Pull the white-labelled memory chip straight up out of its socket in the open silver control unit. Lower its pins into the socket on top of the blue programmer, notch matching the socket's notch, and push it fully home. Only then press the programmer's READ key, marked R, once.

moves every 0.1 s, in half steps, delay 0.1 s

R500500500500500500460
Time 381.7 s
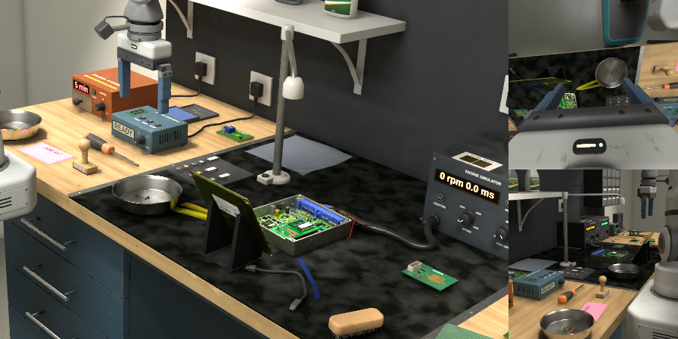C523 R452637638501600500431500572110e368546664

R514506499500500500460
R536514498500500500460
R559524494502500498460
R575532492505500494460
R583536491507502493460
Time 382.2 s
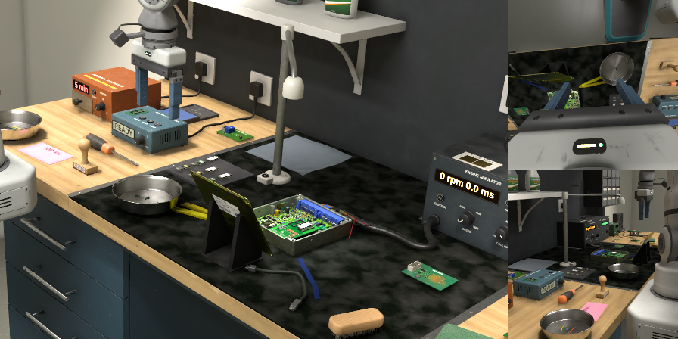C523 R465642636503600502431500572073e379549660

R591540491509502491460
R595544492511502487460
R594546490512504485463
R592546489512504485500
R591548491512502485500
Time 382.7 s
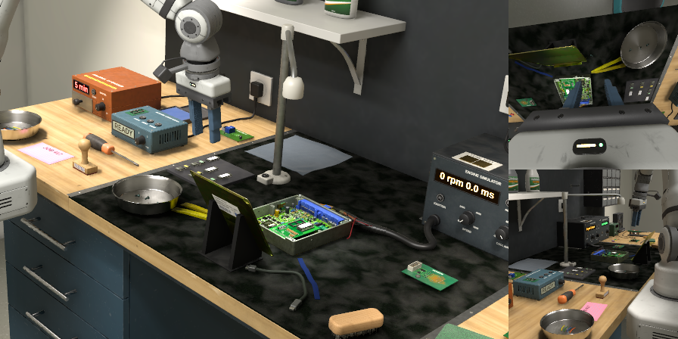C523 R488653634512599511433500574033e400557653

R591554493514502485500
R587556491514502483500
R583558491512504485500
R581560492512504485500
R581566496509502487500
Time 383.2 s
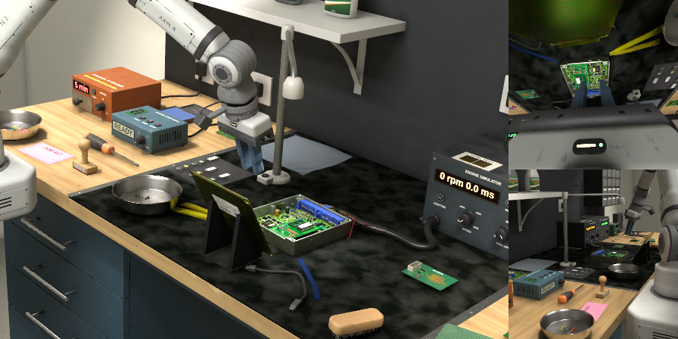C523 R511668632525594522434500575023e418571646

R577570498507502491500
R568568501505502494500
R560562504502500496500
R548554507500500496500
R533544508
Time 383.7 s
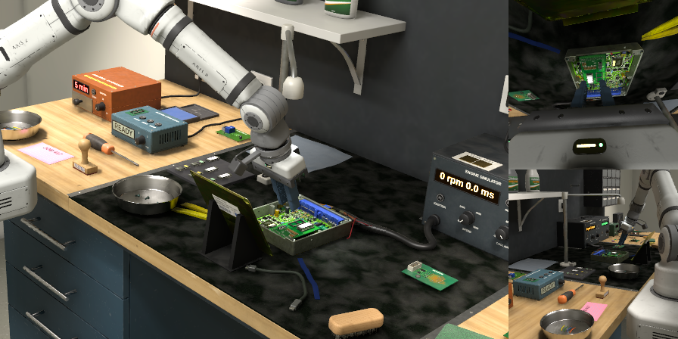C523 R529687633530592525435500576023e433588642

R521532506
R514520503
R508512503500500500500
hold
hold
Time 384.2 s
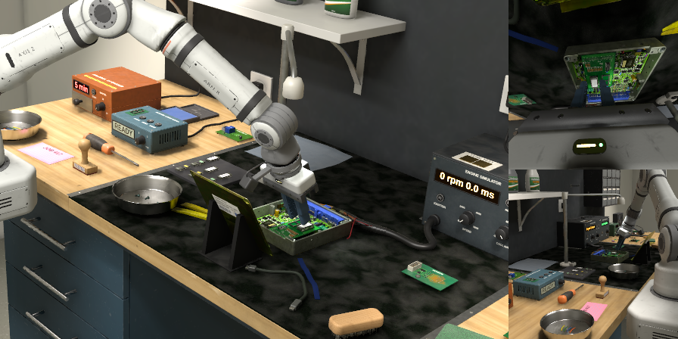C523 R532691634530592525435500576023e437592642

hold
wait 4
R511510509
R522520520500500500497
R522526522
R516522516
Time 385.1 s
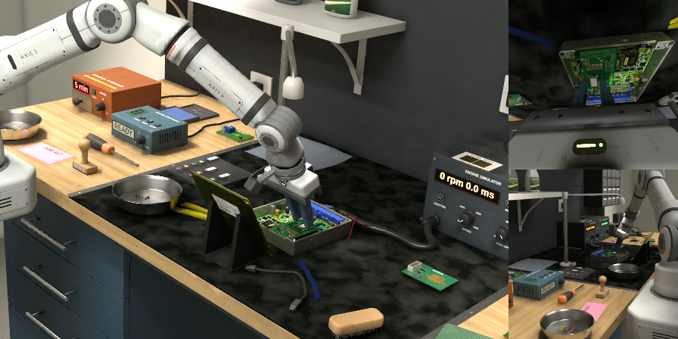C523 R535695637530592525435500576022e439596644

R507512507
R504506502
hold
R500502500500500500496
hold
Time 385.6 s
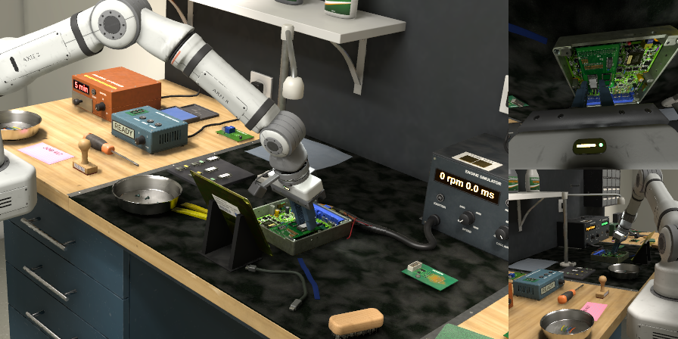C523 R536696638530592525435500576016e440598644

hold
hold
R500502500
R500506500
R500508500
R500508498
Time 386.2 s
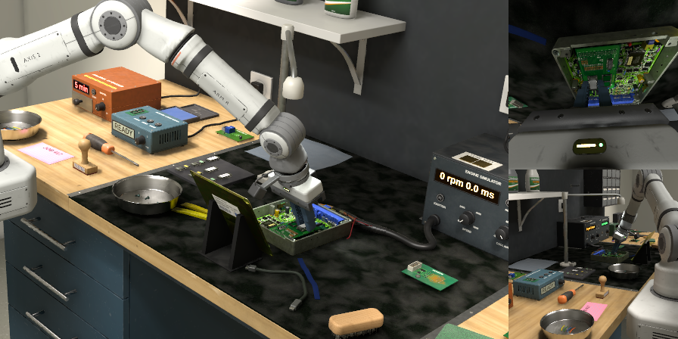C523 R536697638530592525435500576016e441598644

hold
hold
R500508500500500500484
hold
hold
hold
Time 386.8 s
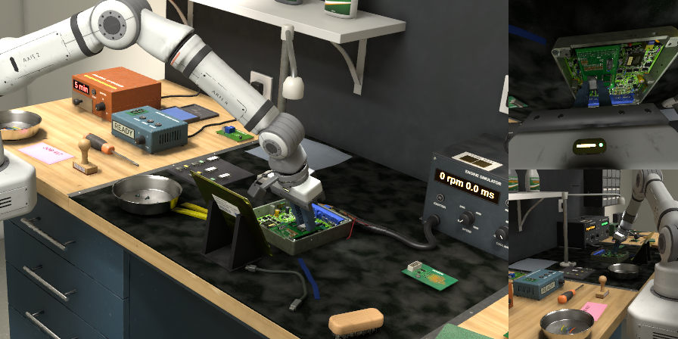C523 R536697638530592526435500576015e440598644

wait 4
R500504498502500502500
R500502498504500504500
R500500498504500504500
R500498498504502504500
R500496498
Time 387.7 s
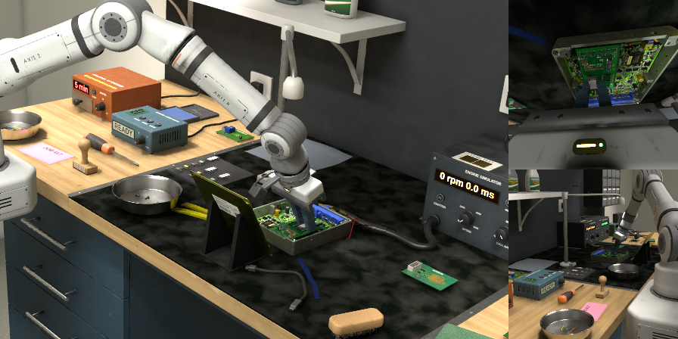C523 R536697638528592527435497576015e441599643

R500496500
R502494500498500498500
R500492500496500498500
R500492500496500498500
R500494500496500498500
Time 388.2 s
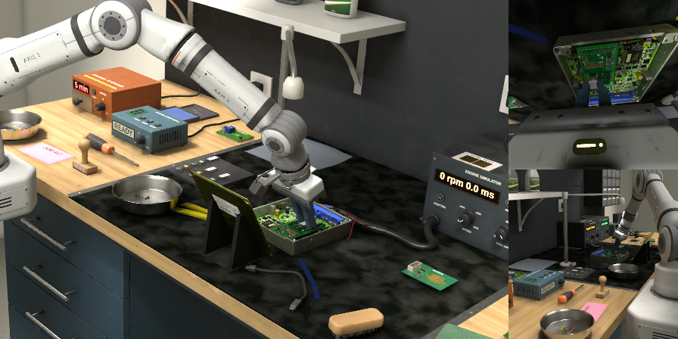C523 R536695638529592526435499576015e440598644

hold
hold
hold
R492494503502500496500
R483488508505500494500
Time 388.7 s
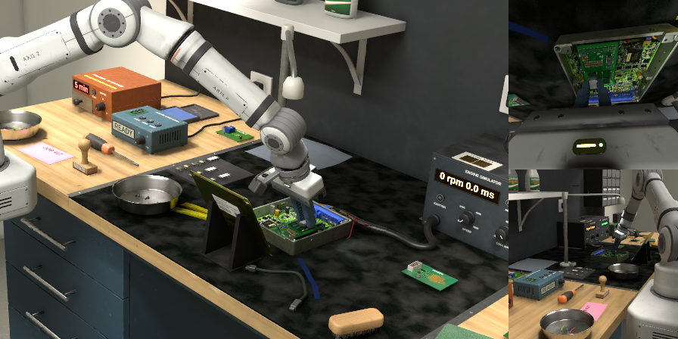C523 R536695638530592525435500576015e439596644

R468480519505500494500
R453472527504498496500
R440462540504498496500
R433454547
R428452557
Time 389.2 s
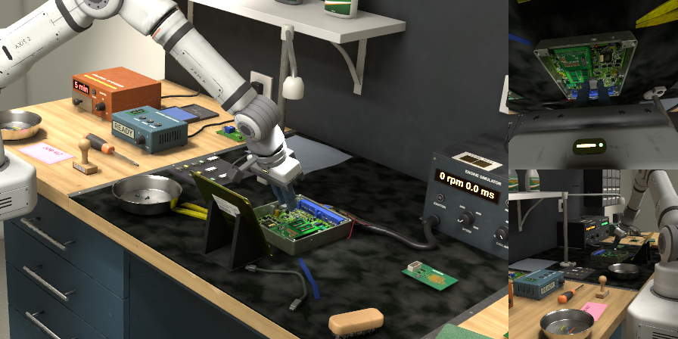C523 R523686646534589529435500576015e429580648

R429452563
R430454571
R434460576
R435466582500498502500
R437472584
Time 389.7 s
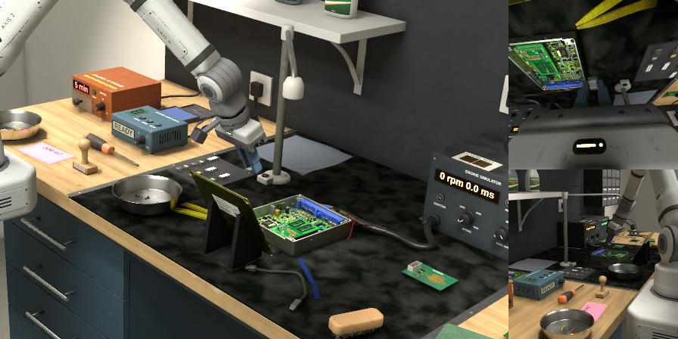C523 R503674668534590529435500576015e413564659

R439478586500498502500
R439482586500498502500
R439486588500498502500
R440490590498498502500
R440492590498498502500
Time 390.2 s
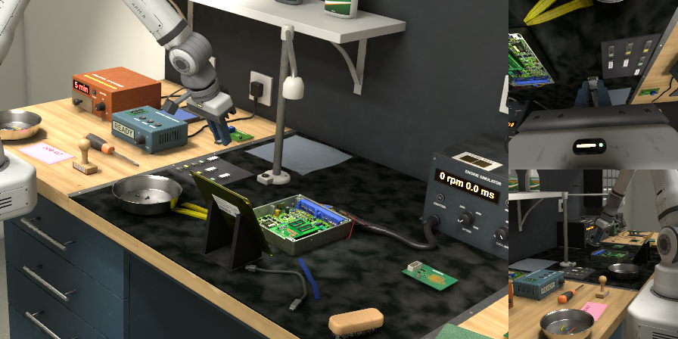C523 R486670692532590528434501575015e400556670

R440494590500496502500
R440494588
R440496588500498502500
R440498590
R440500592500498502500
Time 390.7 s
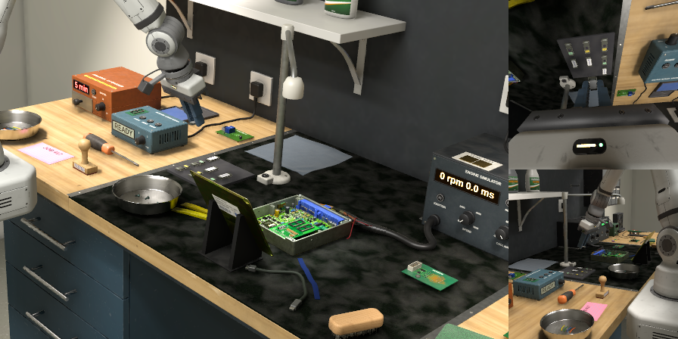C523 R472670714531591528433500574015e389552678

R440502590500498502500
R442502590500498502500
R440502590500498502500
R440504590
R440508590500498502500
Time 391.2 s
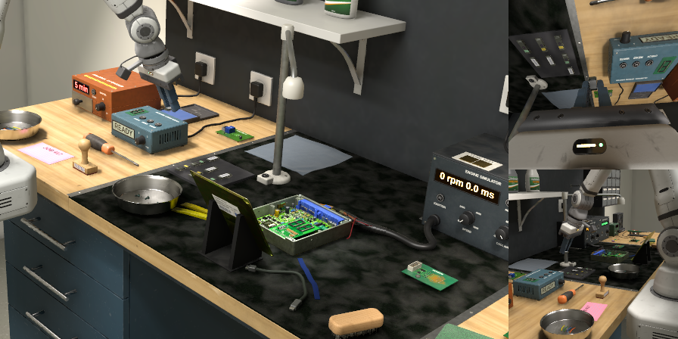C523 R454671740529592527431500573015e383551686

R440512590
R440516588
R443520587
R448526579
R455528570
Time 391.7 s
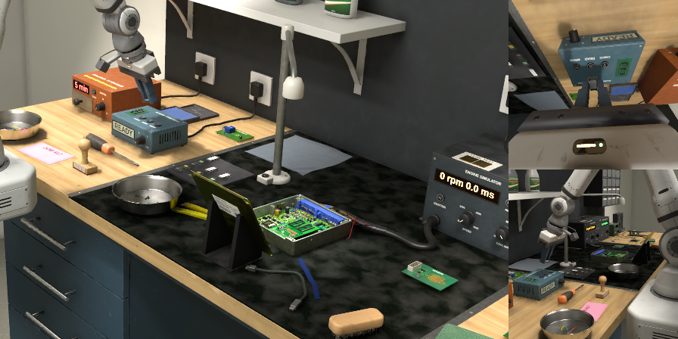C523 R440675761529592527431500572015e382554698

R464526555500500500500
R472522539
R481516526
R488510515
R495504508
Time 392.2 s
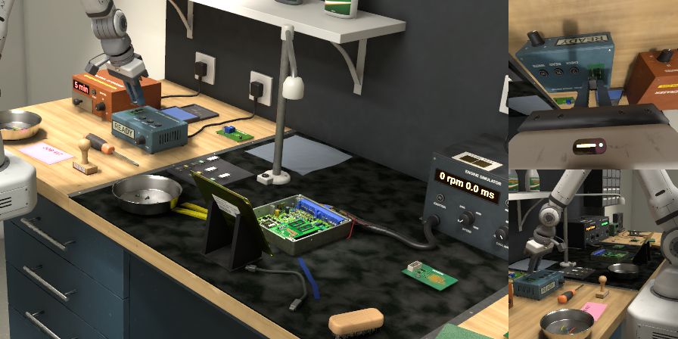C523 R433681772529592527431500572015e382557705

hold
hold
hold
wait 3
R500510504
R499520508
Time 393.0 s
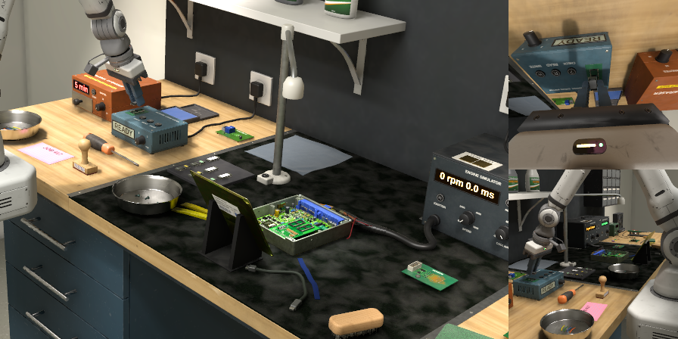C523 R433682772529592527431500572015e382557706

R499520508
R500512502
R500506498
R500506500
R500506500
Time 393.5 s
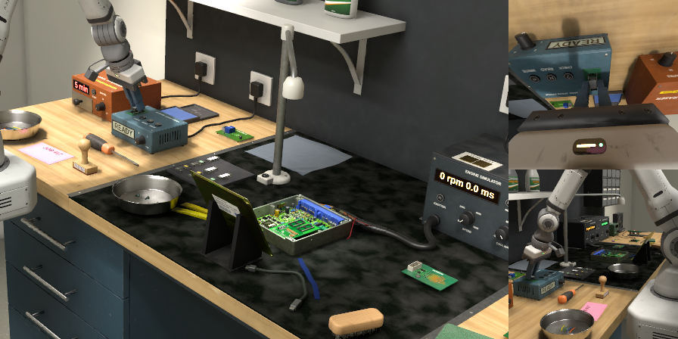C523 R433685773529592527431500572015e384559709

R500504500
R500504500
R500504500
R500504500
hold
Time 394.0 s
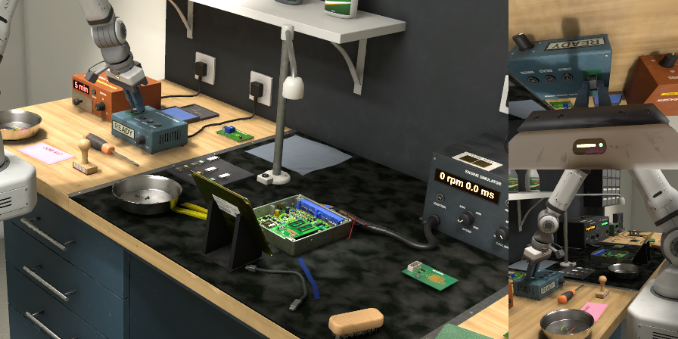C523 R433686773529592527431500572015e384559709

hold
R500508500
R500512500
R500516500
R500520500498500502500
hold
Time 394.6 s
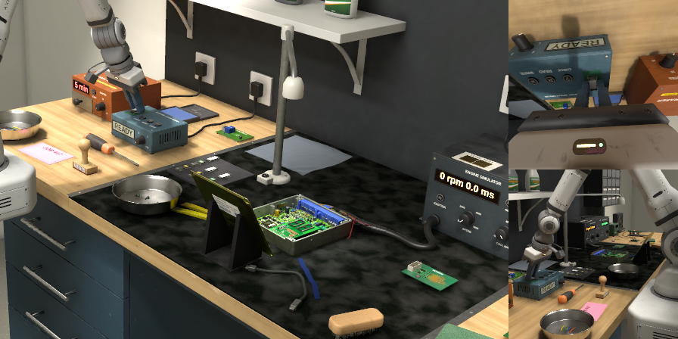C523 R433686773529592528431500572015e384559710

R500518500
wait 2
R500512500
R500506500
R500502500
R500500500500500502510
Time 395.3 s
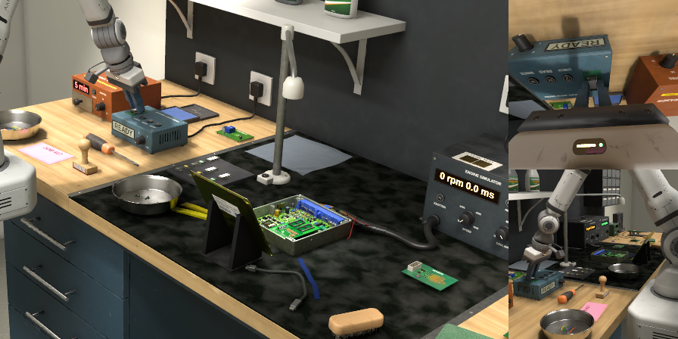C523 R433686773529592527431500572015e384559709

R500500500500500500508
hold
hold
hold
hold
R500484500
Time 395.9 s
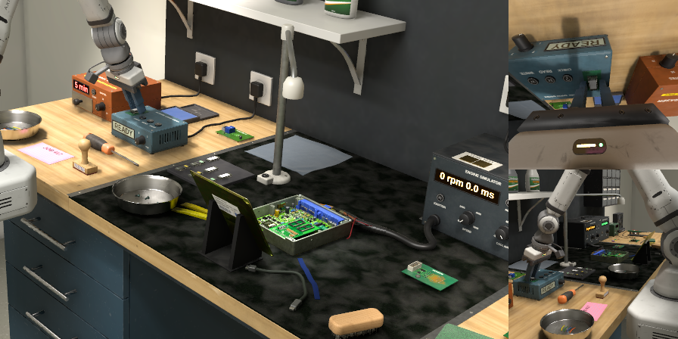C523 R433686773529592527431500572023e384559709

R502470498498500502500
R505466490496500504500
R512474479491500509495
R522484464486500515500
R527496453482500520477
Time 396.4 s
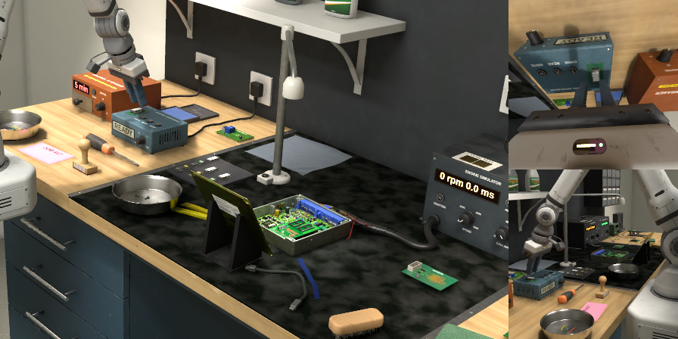C523 R435680770524594523431500572023e384557705

R530508447477500524500
R530516447477500524500
R522518458482500518500
R515518471489500511500
R508514485493500505500
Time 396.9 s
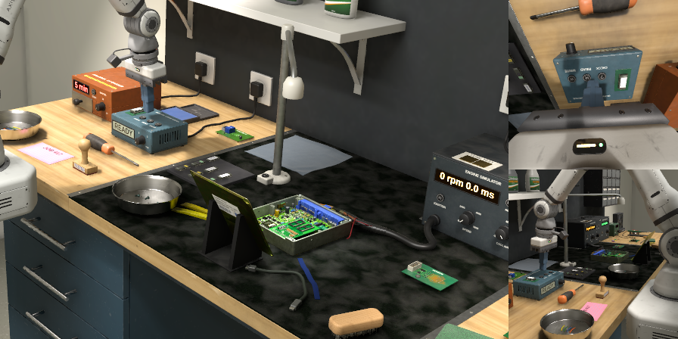C523 R442683757505600505431500572000e392561705

R505512492
R502506496
hold
hold
hold
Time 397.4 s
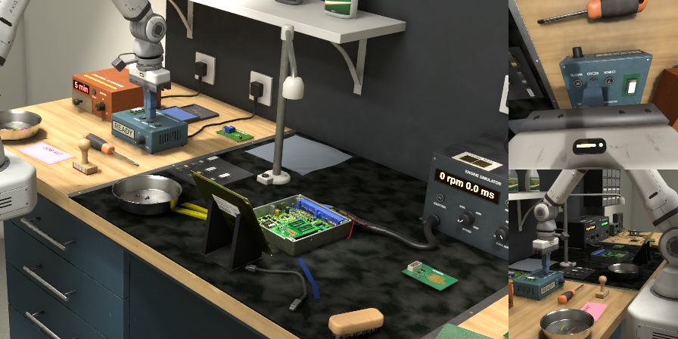C523 R443685756504600504431500572000e394561706

R500506500
R500512500
R500514500
R500512500
R498508500
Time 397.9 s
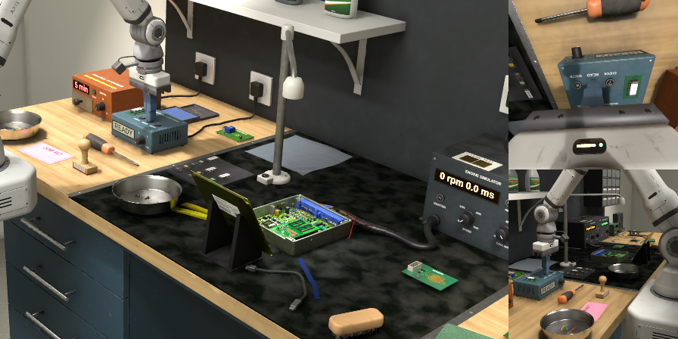C523 R443687756504600504431500572000e395562707

hold
R498506500
hold
hold
R498494500
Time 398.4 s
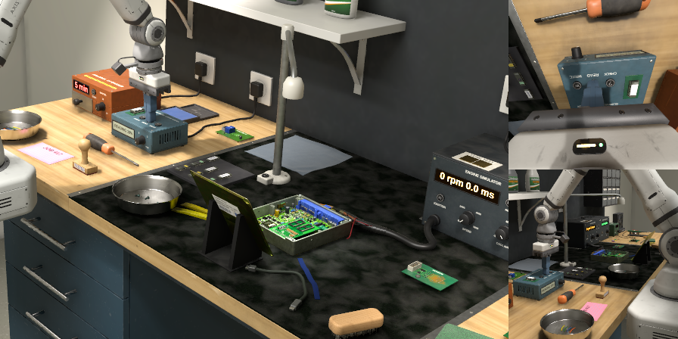C523 R443687756505600504431500572000e395562707

R498478500
R496456498
R493438493500500500540
R487428487500500502540
R480426482500500502540
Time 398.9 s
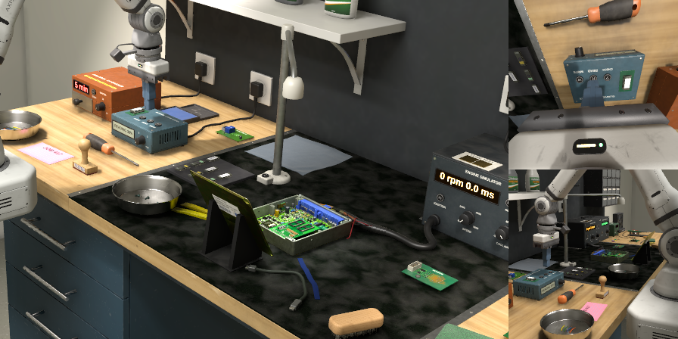C523 R441675754504600504431500572005e389557701

R476436477500500500540
R478454478500500500540
R485476486498500500540
R496492496498502500533
hold
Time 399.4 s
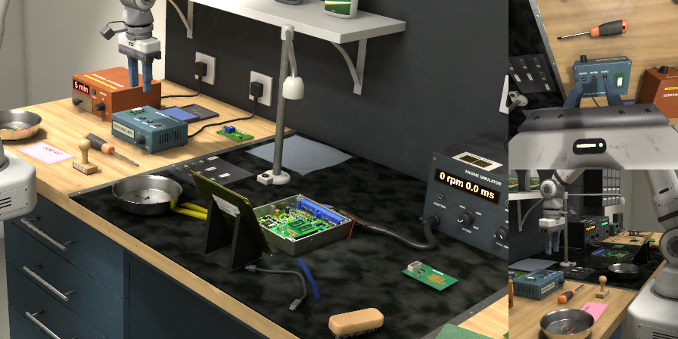C523 R437664750504600503431500572050e381553694

hold
R500500500
hold
hold
hold
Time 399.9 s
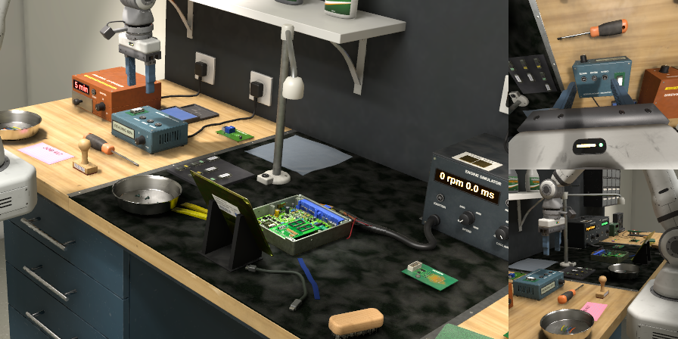C523 R437664750504600503431501573065e381553694

hold
hold
hold
hold
hold
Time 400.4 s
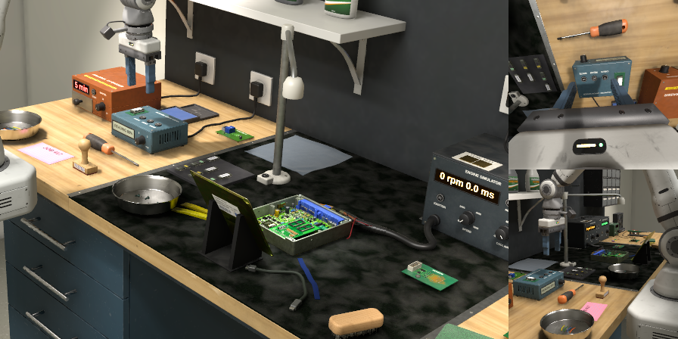C523 R437664750504600503431501573065e381553694

hold
hold
hold
hold
hold
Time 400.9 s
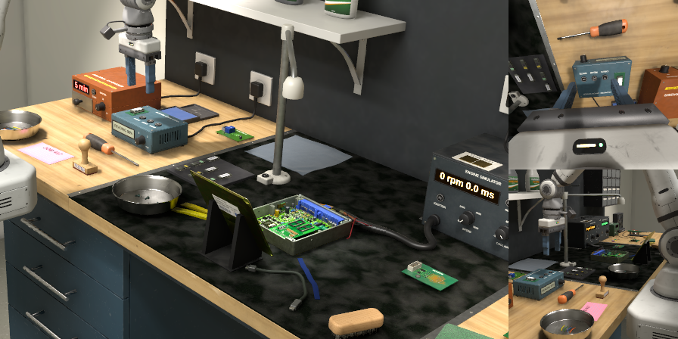C523 R437664750504600503431501573065e381553694

hold
hold
hold
hold
hold
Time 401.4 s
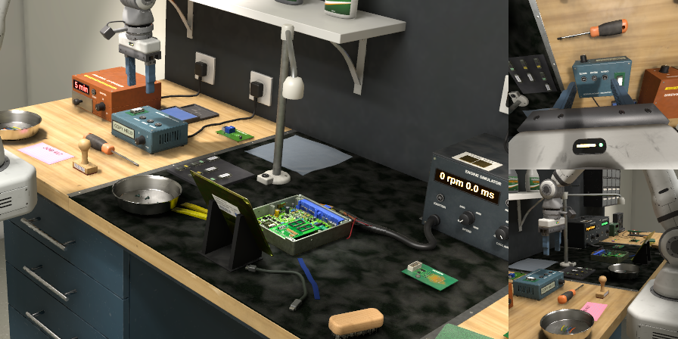C523 R437664750504600503431501573065e381553694

hold
hold
hold
hold
hold
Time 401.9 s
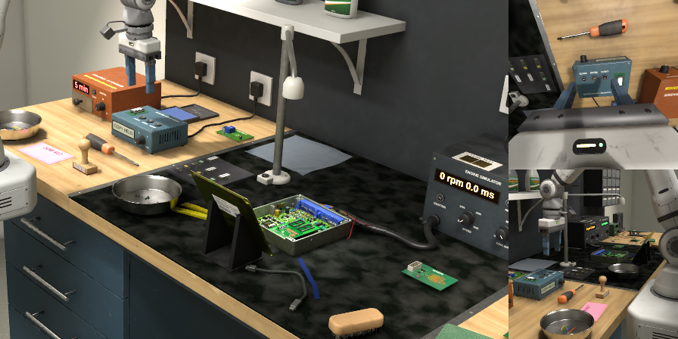C523 R437664750504600503431501573065e381553694

done
